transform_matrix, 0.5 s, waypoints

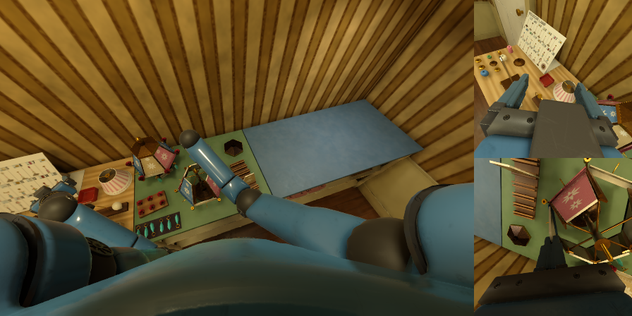R 520 115 255, 15 -15 -98, -69 69 -21, 3. L 349 648 386, 47 76 -46, 85 -52 1, 94. Base. Camera 100 -4 934, 54 -3 -84, -6 -100 0
right matrix: -0.709 -0.689 0.150 0.520 -0.705 0.693 -0.149 0.115 -0.001 -0.211 -0.978 0.255; gripper: 0.003
left matrix: 0.230 0.853 0.469 0.349 0.393 -0.522 0.757 0.648 0.890 0.010 -0.456 0.386; gripper: 0.094
base: 0.000 0.000 0.000

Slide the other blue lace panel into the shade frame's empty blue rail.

right matrix: -0.709 -0.689 0.148 0.518 -0.705 0.691 -0.158 0.117 0.006 -0.216 -0.976 0.242; gripper: 0.000
left matrix: 0.230 0.853 0.469 0.349 0.393 -0.522 0.757 0.648 0.890 0.010 -0.455 0.387
